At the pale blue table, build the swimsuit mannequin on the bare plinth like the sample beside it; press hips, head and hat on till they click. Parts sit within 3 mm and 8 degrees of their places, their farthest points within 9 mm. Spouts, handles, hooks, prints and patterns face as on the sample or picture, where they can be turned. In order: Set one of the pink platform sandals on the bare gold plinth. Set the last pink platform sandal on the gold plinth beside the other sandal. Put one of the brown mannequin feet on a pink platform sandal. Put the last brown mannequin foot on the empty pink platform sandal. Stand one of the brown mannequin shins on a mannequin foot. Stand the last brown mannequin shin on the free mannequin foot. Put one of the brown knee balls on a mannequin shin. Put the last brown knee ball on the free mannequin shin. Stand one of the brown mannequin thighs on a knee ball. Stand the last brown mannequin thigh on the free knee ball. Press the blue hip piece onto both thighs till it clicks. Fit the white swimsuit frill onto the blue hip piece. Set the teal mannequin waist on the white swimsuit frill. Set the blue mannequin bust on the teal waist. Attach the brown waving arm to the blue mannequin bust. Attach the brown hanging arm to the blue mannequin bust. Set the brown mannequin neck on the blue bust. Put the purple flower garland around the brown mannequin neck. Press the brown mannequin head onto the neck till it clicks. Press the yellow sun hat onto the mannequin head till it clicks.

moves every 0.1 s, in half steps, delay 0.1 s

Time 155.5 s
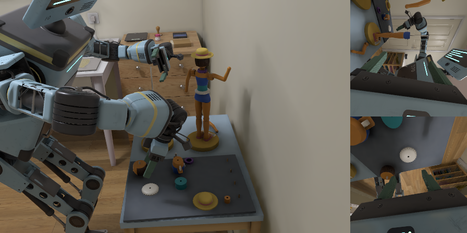C529 R470664452457590499503501400067e442580404 L476625582484507402479402497110e410625655

R501556494e507524507
R500536498500500500500e508510509
Re503502504
hold
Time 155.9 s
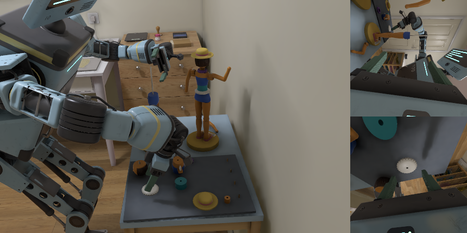C529 R470674450457590499502500400067e444586406 L476625583484507402478402497110e410625655

hold
hold
R500500500
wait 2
R500518500
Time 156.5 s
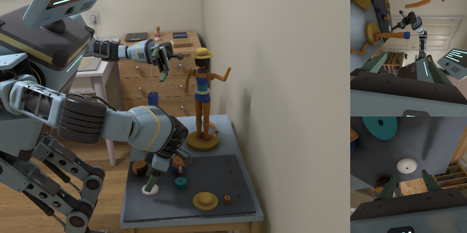C529 R470674450457590499502500400067e444586406 L476625583484507402479402497110e410625655

R500534500
R500534500
R500524500
R500512500
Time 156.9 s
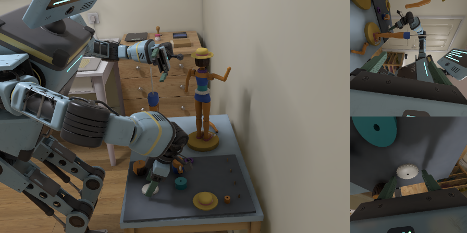C529 R470680450457590499502500400067e445590407 L476625582484507402479402497110e410625655

hold
hold
R500500500500500500497
hold
R500500500500500500497
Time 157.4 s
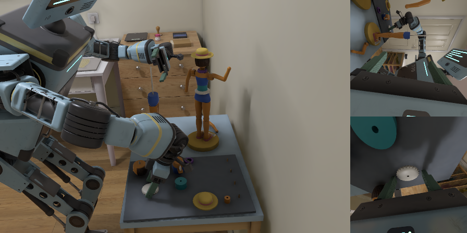C529 R470681450457590499502500400065e445591407 L476625583484507402479402497110e410625655

hold
R500500500500500500497
hold
R500500500500500500497
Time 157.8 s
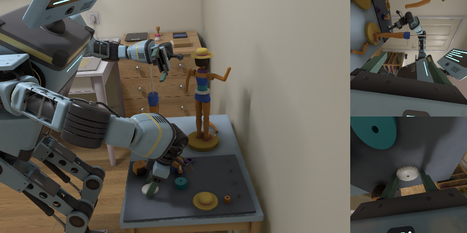C529 R470681450457590499502500400059e445591407 L476625583484507402479402497110e410625655

hold
R500500500500500500497
hold
R500498500
R500480500
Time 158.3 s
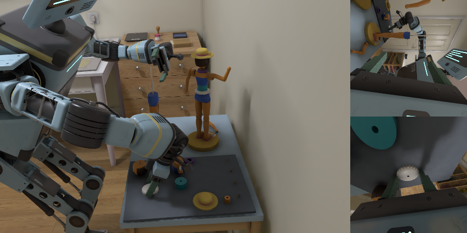C529 R470681450457590499502500400054e445591407 L476625583484507402479402497110e410625655

R500456500
R500432500
R500414502e488452488
R501402504e486448488
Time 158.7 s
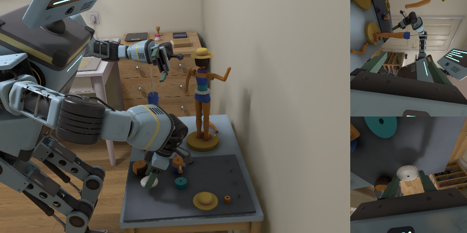C529 R470670450457590499502500400054e443586405 L476625583484507402479402497110e410625655

R499396506e484450488
R500394510e487450496
R503396516500502500500e490450502
R501400520e495458507
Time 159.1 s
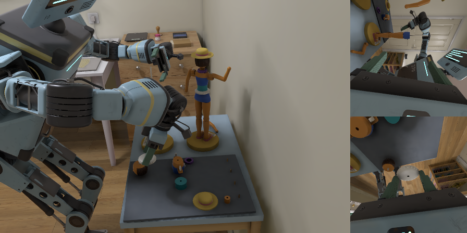C529 R470648452458591499502500400054e440575403 L476625582484507402479402497110e410624655

R502396526e496454511
R501400534500502500500e503456520
R500404540e506458525
R502406548500502502500e509456533
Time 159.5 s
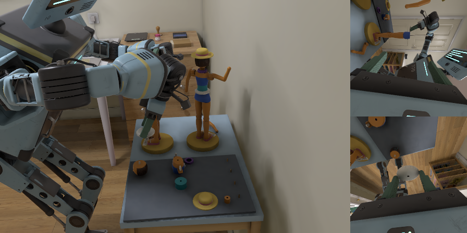C529 R470626458458591500500500400054e439565405 L476625582484507402479402497110e410625655

R503412556500504502500e513456541
R504418566
R504426574500504500500
R503436585500504500500
